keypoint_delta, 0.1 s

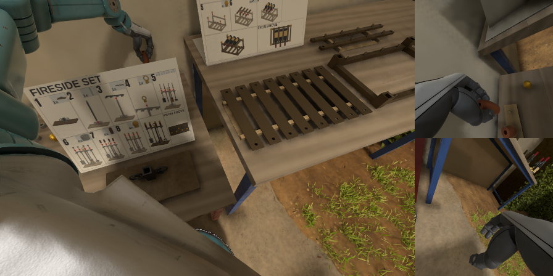R 335 683 -322, 0 100 0, 55 0 84, 50, tips 15 14 125, 21 80 125, 4 79 125. L -255 422 649, -12 99 -7, -49 -12 -86, 20, tips 15 -29 124, 21 -64 126, 4 -66 125. Base. Head 33 59. Camera 1203, 0 85 52, 100 0 0

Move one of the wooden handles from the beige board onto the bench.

R500500500497500496502500504t500500500i500500500m500500500 L500489500507502512493498487t501482494i499513496m500506498
